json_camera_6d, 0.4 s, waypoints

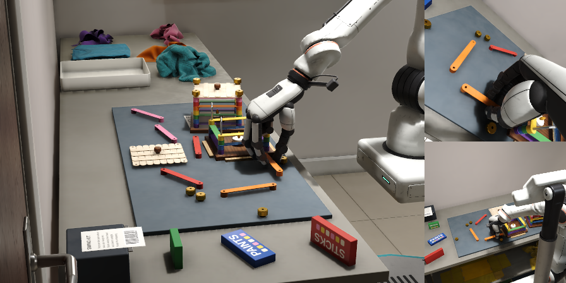R 145 38 1773, 1 93 36, -97 10 -23, 12, tips 21 50 177, 34 83 178, 9 83 178, -14 58 84, -30 58 76. Base. Camera 711, 0 -93 -36
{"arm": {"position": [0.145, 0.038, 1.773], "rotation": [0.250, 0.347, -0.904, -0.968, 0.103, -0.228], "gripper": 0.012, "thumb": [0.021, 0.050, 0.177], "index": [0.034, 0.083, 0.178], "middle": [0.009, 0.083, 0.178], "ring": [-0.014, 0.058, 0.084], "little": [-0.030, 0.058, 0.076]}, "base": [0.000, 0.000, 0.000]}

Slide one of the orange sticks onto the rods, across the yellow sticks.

{"arm": {"position": [0.144, 0.036, 1.772], "rotation": [0.251, 0.347, -0.904, -0.968, 0.105, -0.228], "gripper": 0.000, "thumb": [0.023, 0.062, 0.173], "index": [0.033, 0.077, 0.177], "middle": [0.008, 0.076, 0.175], "ring": [-0.015, 0.060, 0.080], "little": [-0.030, 0.059, 0.072]}, "base": [0.000, 0.000, 0.000]}
